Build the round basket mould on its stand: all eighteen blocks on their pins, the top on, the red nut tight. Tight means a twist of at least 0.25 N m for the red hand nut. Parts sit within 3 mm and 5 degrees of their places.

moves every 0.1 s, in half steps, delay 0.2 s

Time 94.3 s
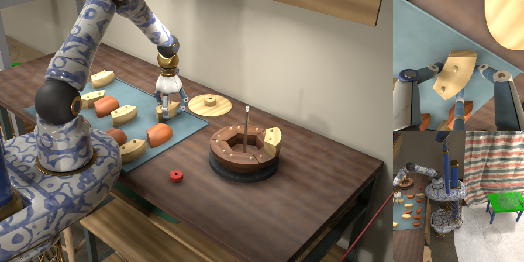C533 R479720623501600500573500431054t500460646i527519645m473519645e438601575

R498480499t500518495i491487496
R500458497i491486496m508486496
R501432496
R509422492500498500500i492485496m508485496
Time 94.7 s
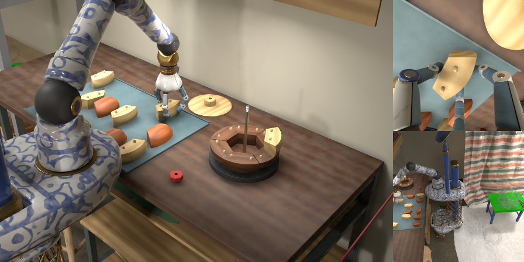C533 R479717623501600501573500431054t500460646i526519645m474519645e438600574

R528432487500496500500
R555446477500484500500
R584456465500464500500t500520495i494486496m507486496
R606462455500444500500
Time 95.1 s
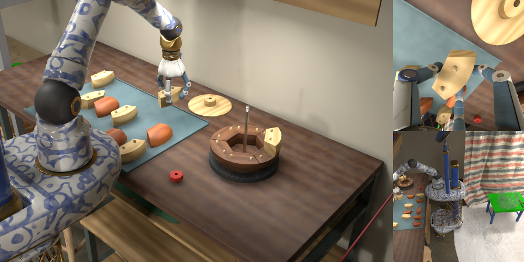C533 R483702622501600501574500433054t500459646i526517645m473517645e436593569

R616464450500430500500
R617464446500422500500i495485496m505486496
R617464443500416500500
R615472439500416500500
